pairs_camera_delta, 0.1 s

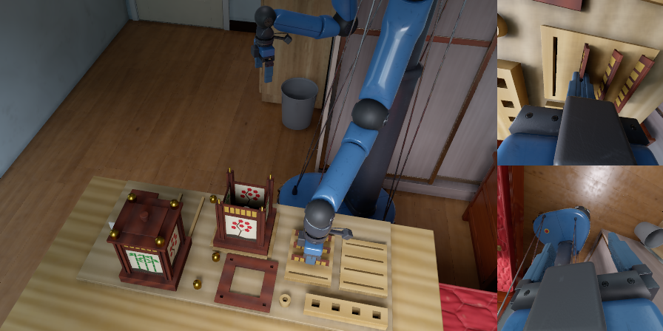R 57 -360 1665, 0 69 72, -32 -69 65, 94. L 185 279 1297, 0 69 72, 21 -71 68, 4. Base. Camera 1940, 0 -69 -72

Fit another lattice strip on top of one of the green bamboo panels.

R: position x=+0 y=+0 z=+0 | L: position x=+0 y=-4 z=-4 grip=-4 | base forward=+0 left=+0 turn_left=+0.0
